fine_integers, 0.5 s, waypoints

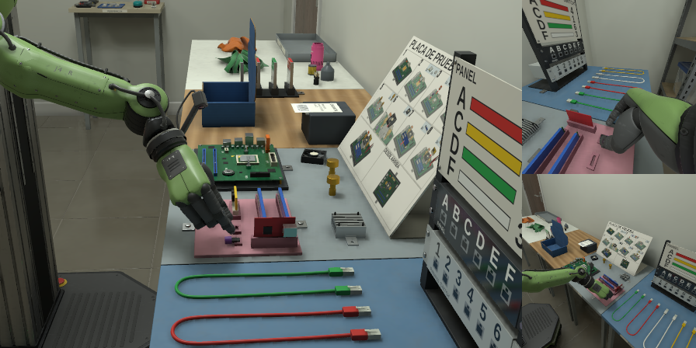R 426 -565 849, 57 2 -82, 4 -100 0, 11, tips 15 29 124, 15 66 126, 6 43 74, -10 40 66. Base. Camera 406 -1378 1273, 8 92 -39, 100 -8 2
42601,-56481,84862,-29839,-525,-9412,1111,1458,2864,12396,1533,6605,12613,616,4346,7406,-995,4040,6576,0,0,0

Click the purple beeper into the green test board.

42489,-56489,84509,-29834,-528,-9414,1097,1454,2875,12396,1591,6646,12561,608,4358,7370,-998,4033,6565,-4,0,1
